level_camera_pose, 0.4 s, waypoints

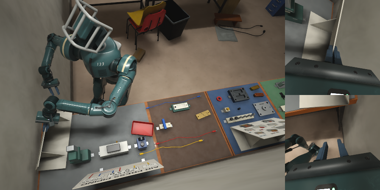R -649 1162 589, 14 86 -48, -96 -1 -29, 32. L -528 943 240, -41 77 -49, -86 -50 -8, 3. Base. Camera 1223, 5 89 46, 100 -5 0
R338790397514586452404499471032 L368736310459577451414450492003 B500500500

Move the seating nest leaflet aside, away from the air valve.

L364740302465577447415450482000
